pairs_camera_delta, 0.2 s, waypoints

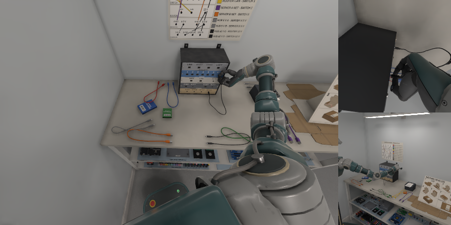R 290 -216 714, -90 -29 33, 2 73 69, 0, tips 14 36 106, 19 54 108, 7 45 63, -10 43 56, -22 42 51. Base. Camera 632, 0 -58 -82

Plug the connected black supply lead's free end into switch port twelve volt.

position x=+2 y=-5 z=+4 rotation rx=-2.0 ry=+7.6 rz=-4.8 thumb thumb_x=+7 thumb_y=+24 thumb_z=-17 index index_x=+6 index_y=-23 index_z=-19 middle middle_x=+0 middle_y=+0 middle_z=+0 ring ring_x=+0 ring_y=-1 ring_z=+0 little little_x=+0 little_y=+0 little_z=+0 | base forward=+0 left=+0 turn_left=+0.0
